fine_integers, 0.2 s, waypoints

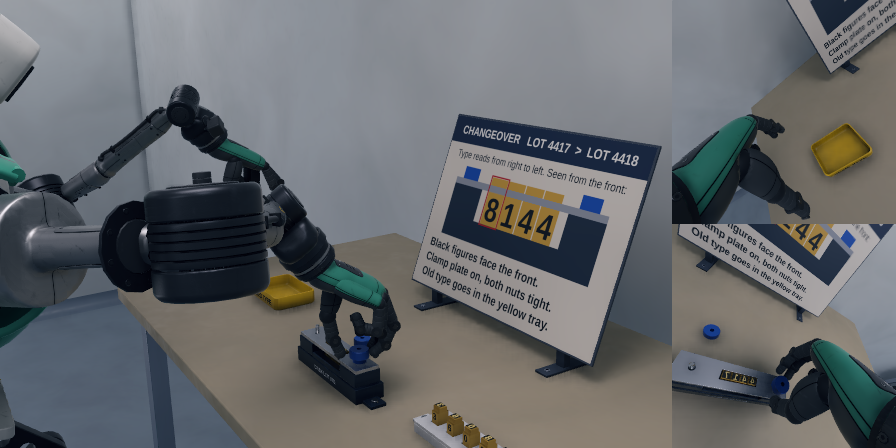R 496 -203 69, 0 2 -100, 96 -28 0, 30, tips 15 24 124, 24 70 126, 6 69 125, -10 40 66, -21 39 60. L 541 251 158, 0 0 -100, -100 0 0, 96, tips 15 12 123, 23 -106 124, 6 -106 125, -10 -40 66, -21 -39 60. Base. Camera 11 -1055 511, 46 85 -27, 87 -48 -4
49580,-20259,6927,-25010,-18723,-262,3042,1491,2398,12438,2395,6974,12553,644,6907,12507,-968,4048,6610,-2104,3944,5975,54071,25111,15824,-22213,22210,10,9600,1505,1229,12299,2323,-10554,12429,595,-10616,12531,-1010,-4023,6649,-2132,-3920,6003,0,0,0

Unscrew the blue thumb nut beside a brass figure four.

49692,-20310,6890,-29289,-11135,-28,3057,1543,2326,12437,2395,6979,12551,642,6902,12503,-969,4052,6655,-2084,3945,5990,54095,25109,15809,-22219,22213,-7,9600,1501,1196,12309,2262,-10564,12424,551,-10617,12530,-1016,-4020,6674,-2107,-3923,6007,-2,3,-1
